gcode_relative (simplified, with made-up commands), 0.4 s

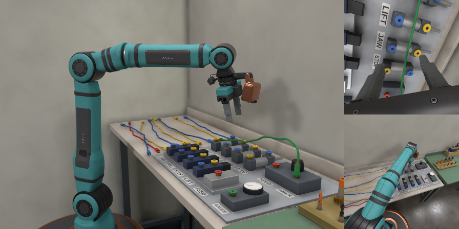R 654 -149 189, 20 9 -98, 60 78 20, 60. Camera 444 -1340 453, -2 98 -21, 100 1 -2

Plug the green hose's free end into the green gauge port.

G91 G1 X-15.0 Y104.6 Z-5.7 A3.6 B14.0 C-18.0 S69.7
